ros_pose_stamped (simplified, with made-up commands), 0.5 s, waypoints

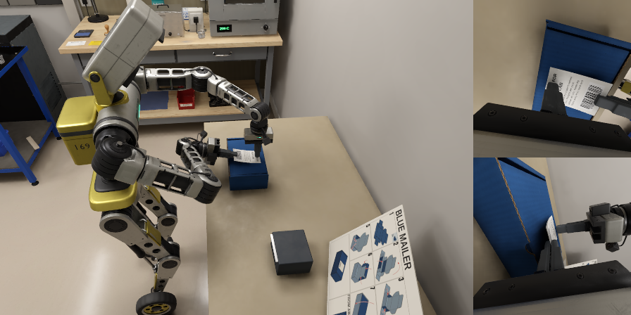R 440 21 105, 96 -12 -26, 26 -3 97, 0. L 536 9 105, 0 0 -100, -99 12 0, 0. Base. Camera 267 -887 945, 15 72 -68, 98 -20 0
right_pose: {position: {x: 0.4395, y: 0.0211, z: 0.1045}, orientation: {x: 0.595, y: 0.525, z: 0.403, w: 0.455}}
right_gripper: {position: 0.0002}
left_pose: {position: {x: 0.5360, y: 0.0087, z: 0.1054}, orientation: {x: 0.662, y: -0.750, z: 0.002, w: 0.001}}
left_gripper: {position: 0.0000}
base: {forward: 0.0000, left: 0.0000, turn_left: 0.000}

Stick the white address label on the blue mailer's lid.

right_pose: {position: {x: 0.4401, y: 0.0210, z: 0.1047}, orientation: {x: 0.595, y: 0.525, z: 0.403, w: 0.455}}
right_gripper: {position: 0.0132}
left_pose: {position: {x: 0.5357, y: 0.0088, z: 0.0897}, orientation: {x: 0.662, y: -0.750, z: 0.002, w: 0.001}}
left_gripper: {position: 0.0002}
